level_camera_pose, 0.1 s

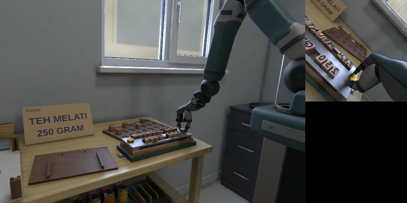R 157 299 884, 0 100 0, -60 0 80, 10, tips 15 29 124, 16 64 125, 6 44 65. Base. Camera 365, 1 20 98, 100 -5 0
R539575471500600500440500580010t500500500i500500500m500500500 B500500500

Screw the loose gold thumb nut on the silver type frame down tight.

R539574471500600500440500580000t502516496i502484495m500501498
